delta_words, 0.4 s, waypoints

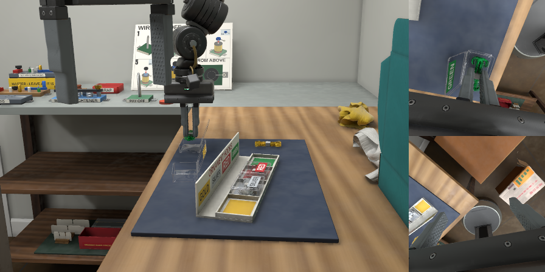R -86 70 459, 0 100 0, -64 0 -77, 110. L -39 287 1061, 0 100 0, -100 0 9, 11. Camera 1138, -1 27 96, 100 2 0

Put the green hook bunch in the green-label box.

R right 0 L down 15 away 4 close 3
